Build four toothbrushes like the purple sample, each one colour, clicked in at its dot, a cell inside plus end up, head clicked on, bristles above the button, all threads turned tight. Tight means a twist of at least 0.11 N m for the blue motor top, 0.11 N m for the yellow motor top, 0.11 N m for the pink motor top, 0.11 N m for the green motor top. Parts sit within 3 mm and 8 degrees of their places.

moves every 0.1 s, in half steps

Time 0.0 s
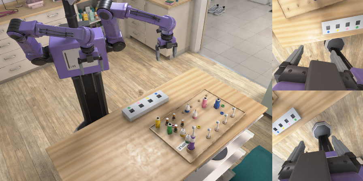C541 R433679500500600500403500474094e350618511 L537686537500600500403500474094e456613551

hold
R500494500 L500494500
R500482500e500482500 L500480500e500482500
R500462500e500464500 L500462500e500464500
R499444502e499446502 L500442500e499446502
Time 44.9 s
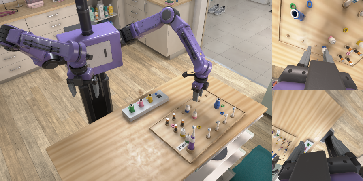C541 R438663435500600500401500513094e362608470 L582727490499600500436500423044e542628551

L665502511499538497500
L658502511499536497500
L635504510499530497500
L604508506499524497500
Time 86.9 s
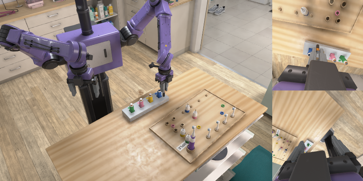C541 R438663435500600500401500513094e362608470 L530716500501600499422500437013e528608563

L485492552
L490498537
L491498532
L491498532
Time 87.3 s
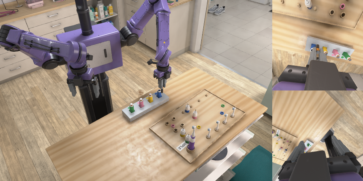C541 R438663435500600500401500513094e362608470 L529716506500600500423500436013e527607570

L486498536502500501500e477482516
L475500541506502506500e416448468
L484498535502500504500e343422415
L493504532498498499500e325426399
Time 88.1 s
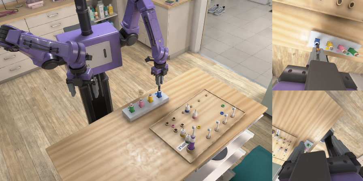C541 R437663435500600500401500513094e362608470 L526718516500600500424500436013e500595558

hold
L500504500
hold
hold
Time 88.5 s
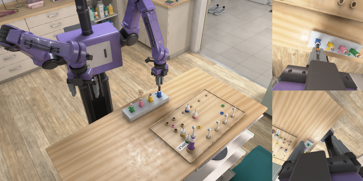C541 R437663435500600500401500513094e362608470 L526719516500600500424500435013e500595556

L500500500
hold
hold
hold
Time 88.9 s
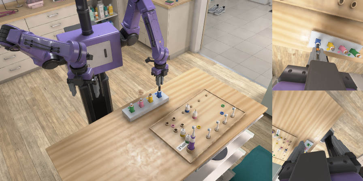C541 R438663435500600500401500513094e362608470 L526719516500600500424500435013e500595556

hold
hold
L499502502
L499504502
L497506501
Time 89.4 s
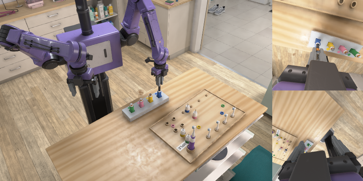C541 R438663435500600500401500513094e362608470 L526719516500600500424500435013e500595556

L498510499
L498518499
L500526500
L500536500
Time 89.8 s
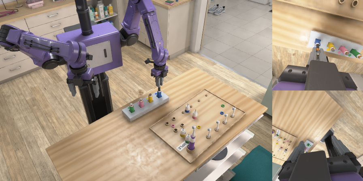C541 R438663435500600500401500513094e362608470 L526722516500600500424500435013e501596554

L500542500
L500542500
L499540502
L499530502
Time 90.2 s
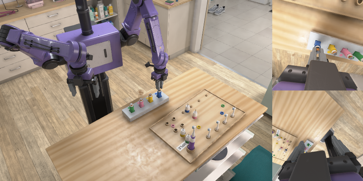C541 R438663435500600500401500513094e362608470 L526728516500600500424500435013e505599549

L500522500
L500512500
hold
hold
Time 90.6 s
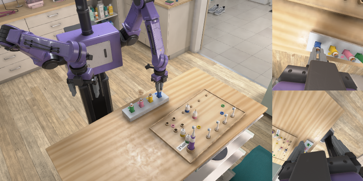C541 R438663435500600500401500513094e362608470 L526731516500600500424500435013e506600547

hold
L500500500500500500516
hold
hold
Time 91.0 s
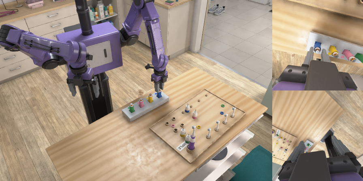C541 R438663435500600500401500513094e362608470 L526731516500600500424500435029e506600546

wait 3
L511482491500494500500
L527466477500488500500
L555454453500474500500
L581456431500464500514
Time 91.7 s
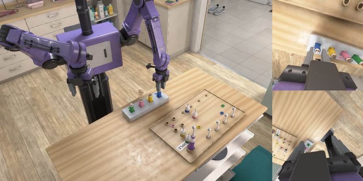C541 R438663435500600500401500513094e362608470 L529727513500600500427500432029e505599548

L599468415500454500500
L609482407500450500500
L613492405500448500500
L613498405500448500500
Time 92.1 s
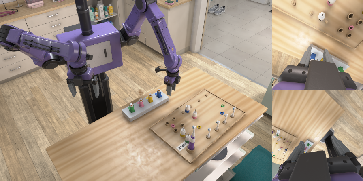C541 R438663435500600500401500513094e362608470 L544723500500600500446500416043e509604541

L613506405498448499500
L613514405498448499500
L613528405498448499500
L608538409498450499500
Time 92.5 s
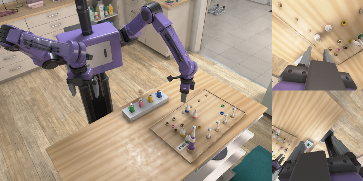C541 R438663435500600500401500513094e362608470 L561725485499600500471500404043e516615530

L592534422498458499500
L570524441498468499500
L543516464
L521514483
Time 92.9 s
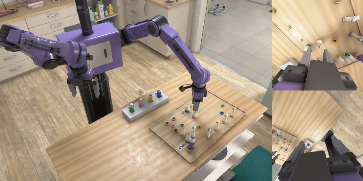C541 R438663435500600500401500513094e362608470 L573729474499600501490500401043e522628523

L507512493
hold
hold
L500502500
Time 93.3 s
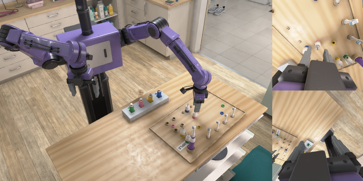C541 R438663435500600500401500513094e362608470 L574731473500600500491500400043e523630522

hold
hold
hold
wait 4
L500506500
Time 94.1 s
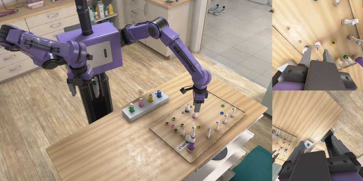C541 R438663435500600500401500513094e362608470 L574731474500600500491500400043e523630522

L500516500500498500500
L498534499
L498550499
L498562499
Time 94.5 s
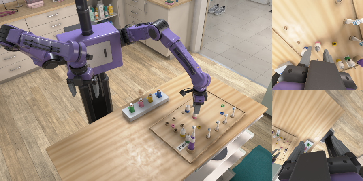C541 R438663435500600500401500513094e362608470 L574736473500600500492500400043e524632521

L500566500
L500556500
L500540500
L500524500
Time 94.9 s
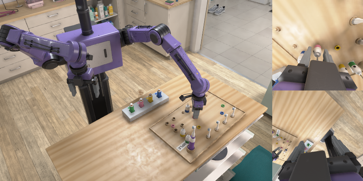C541 R438663435500600500401500513094e362608470 L574744473500600500492500400043e525638519

hold
hold
L500500500500500500460
L500500500500500500460
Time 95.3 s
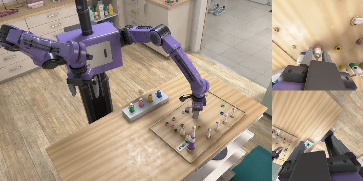C541 R438663435500600500401500513094e362608470 L574745473500600500492500400026e526639519

L500500500500500500465
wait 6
L493480503
L484460506
L456430512500496500500
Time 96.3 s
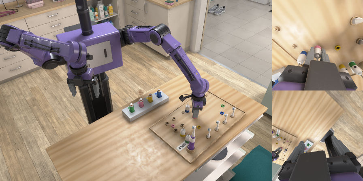C541 R438663435500600500401500513094e362608470 L573743473500600500492500400025e525637519

L424414521500492500500
L391420531500486500500
L370436537502484501500
L360456542502484501500
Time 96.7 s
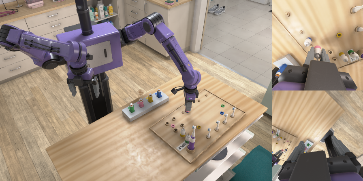C541 R438663435500600500401499513094e362608470 L560732477500600499497499400025e515621522

L358466541502484501500
L357472542502484501500
L355472541502482501500
L354472543502482501500
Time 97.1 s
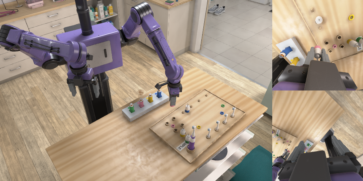C541 R438663435499600500401499513094e362608470 L539727483501600499506499400025e500610526

L353470542502482501500
L353472542502484501500e406452548
L355472541502484501500e426454561
L360474542501484503500e442458567
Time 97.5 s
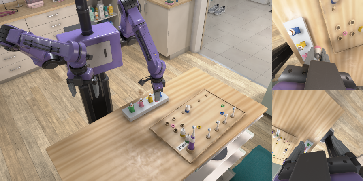C541 R438663435500600500401500513094e362608470 L517722490501600500515499401025e485602533

L368478540501484503500e457464565
L395492532501488503500e478476548
L424508521e498488525
L456520512e511500502
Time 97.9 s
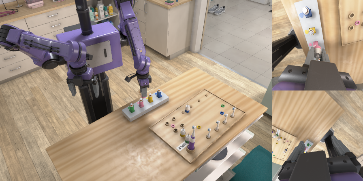C541 R437663435500600500401500513094e362608470 L500720495501600500522500402025e480598541

L478522505e511504491
L492518502500498500500e509504489
Le504504493
hold
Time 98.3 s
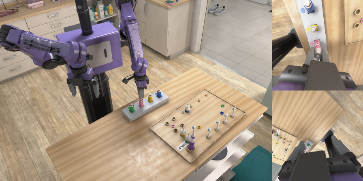C541 R438663435500600500401500513094e362608470 L497723496500600500523500403025e481598540

hold
hold
hold
hold
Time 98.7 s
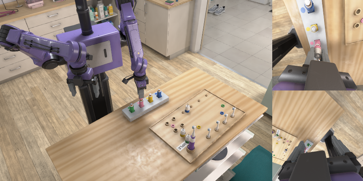C541 R438663435500600500401500513094e362608470 L497723496500600500523500403025e481598540

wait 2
L500500500
L500502500
L503506499
L503510499
L500516500
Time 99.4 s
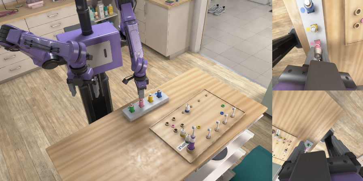C541 R438663435500600500401500513094e362608470 L497724496500600500523500403025e482599540

L500520500
L500520500
L500516500
hold
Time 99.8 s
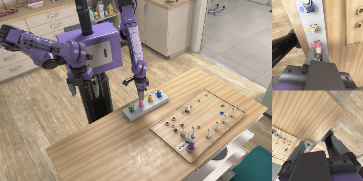C541 R438663435500600500401500513094e362608470 L497727496500600500523500403025e483600537

hold
hold
hold
L500506500500544500500
L500506500500588500500
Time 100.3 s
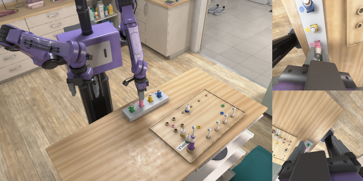C541 R437663435500600500401500513094e362608470 L497727496500600500520500402025e483600537

L500506500500626500500
L500506500502642501500
L500506500502648501500
L500506500502650501500
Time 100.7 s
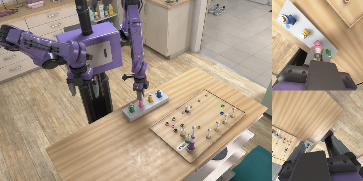C541 R438663435500600500401500513094e362608470 L497727496500600500455500411025e491600539

L500506500500652500500
L500506500500652500500
L500506500500652500500e581518515
L500506500500652500500
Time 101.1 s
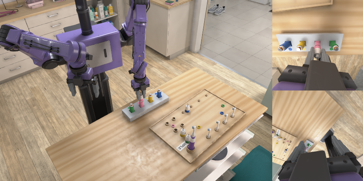C541 R437663435500600500401500513094e362608470 L497727496500600500405500469025e502601541

L500506500500652500500
L500506500501650498500
L500506500501650498500
L500506500501650498500e586544518
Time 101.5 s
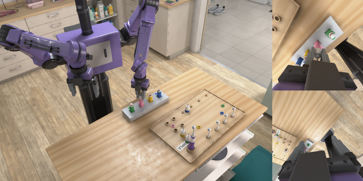C541 R438663435500600500401500513094e362608470 L497727496500600500411500546025e514605544

L500506500500652500500
L500506500500652500500
L500506500500652500500
L500506500500652500500
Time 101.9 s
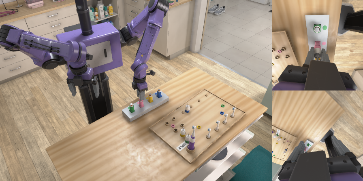C541 R438663435500600500401500513094e362608470 L497727496500600500469500595025e526612547

L500506500500652500500e569560519
L501506498500650500500
L500506500500650500500
L501506498500646500500
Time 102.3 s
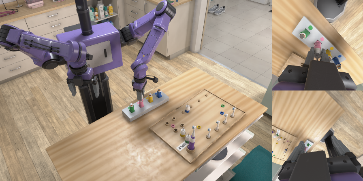C541 R438663435500600500401500513094e362608470 L497727496500600500546500589025e536620549

L500506500500620500500e540548512
L501506498500586500510
L501506498500548500508
L501504498500524500500
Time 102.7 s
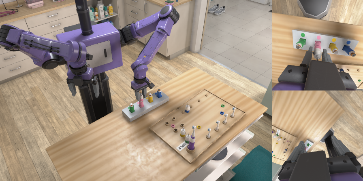C541 R438663435500600500401500513094e362608470 L497728496500600500585500553033e541626551

hold
L499498502500496500500
L499498502500458500500
L499498502500414500500
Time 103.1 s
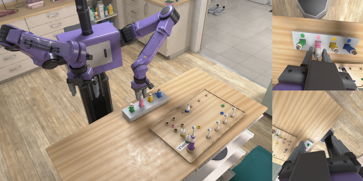C541 R438663435500600500401500513094e362608470 L497728496500600500585500553033e541626551

L500500500500378500500e466458490
L500498500500360500500
L500500500500354500500
L500498500500352500500
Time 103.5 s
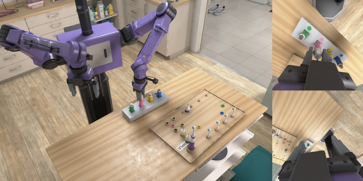C541 R438663435500600500401500513094e362608470 L497728496500600500534500594033e535620549

L500500500500350500500e440446482
L500498500500350500500
L500498500500350500500
L500498500500352500500
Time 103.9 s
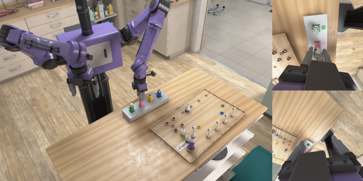C541 R438663435500600500401500513094e362608470 L497728496500600500458500591033e525611546

L502498501500352500500e423456478
L502500501500352500500
L503500499500352500500
L501500498500352500500
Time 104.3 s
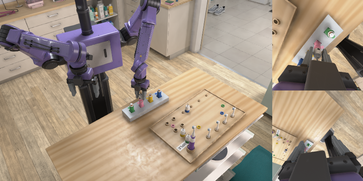C541 R438663435500600500401500513094e362608470 L497727496500600500406500535033e513605543

L501498498500350500500
L500498500500350500500
L500498500500352500500e431484485
L500500500500352500500
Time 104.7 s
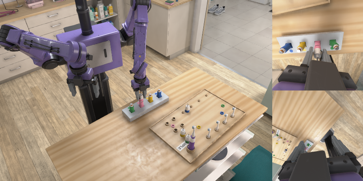C541 R438663435500600500401500513094e362608470 L497727496500600500409500458033e500601540

L500500500500352500500
L501500498498352499500
L500498500498352499500
L500498500500352500500
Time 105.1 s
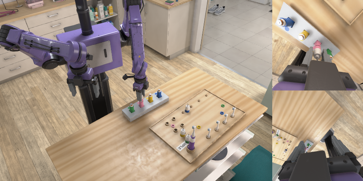C541 R438663435500600500401500513094e362608470 L497727496500600500465500406033e490600538

L500498500499352502500
L500500500499352502500e452504490
L500500500500352500500e468502493
L500500500500360500500e487500498
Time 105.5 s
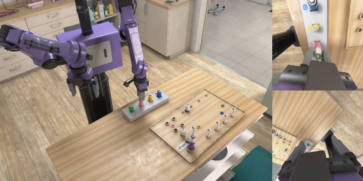C541 R438663435500600500401500513094e362608470 L497727496500600500541500409033e481600536

L500498500500396500500
L500500500500438500500
hold
L500500500500490500467
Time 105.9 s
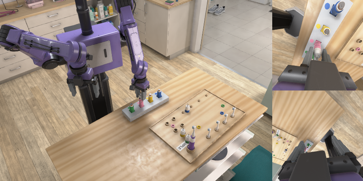C541 R438663435500600500401500513094e362608470 L497727496500600500577500436033e481600536

hold
hold
hold
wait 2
L500500500500544500500
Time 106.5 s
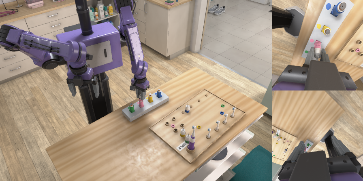C541 R438663435500600500401500513094e362608470 L497727496500600500578500437025e480600536

L500500500500586500500e544496510
L500500500500624500500
L500500500500638500500
L502500501500644500500
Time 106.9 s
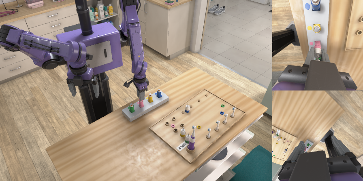C541 R438663435500600500401500513094e362608470 L497727496500600500529500404025e487600537

L500500500500646500500
L500500500500646500500
L501500498500646500500e574508518
L501500498500644500500
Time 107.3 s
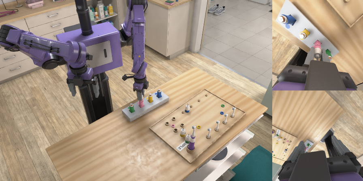C541 R438663435500600500401500513094e362608470 L497727496500600500454500411025e497600539

L501500498500644500500
L500500500500646500500
L500500500500646500500
L500500500500646500500e584530522
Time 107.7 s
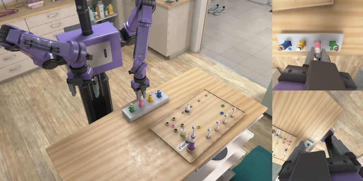C541 R438663435500600500401500513094e362608470 L497727496500600500405500468025e508603542

L500500500500644500500
L500500500500644500500
L500500500500644500500e586548523
L500500500500646500500
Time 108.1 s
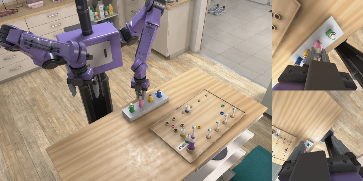C541 R438663435500600500401500513094e362608470 L497727496500600500409500542025e521608545

L500500500500646500500
L500500500500646500500
L500500500500646500500e563556520
L500500500500646500500
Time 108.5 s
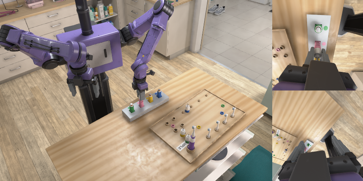C541 R438663435500600500401500513094e362608470 L497727496500600500464500593025e532616548

L500500500500646500500
L500500500500646500500e548556515
L500500500500646500500
L500500500500646500500
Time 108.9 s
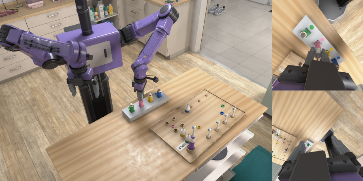C541 R438663435500600500401500513094e362608470 L497727496500600500539500592025e539625551

L500500500500640500500e534548513
L500500500498614499500
L500500500498582499510
L500500500500546500508
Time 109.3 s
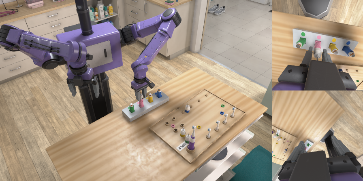C541 R438663435500600500401500513094e362608470 L497727496500600500584500555034e544631552

L500500500500516500500
L500500500500464500500
L500498500500416500500e484476495
L500500500500378500500
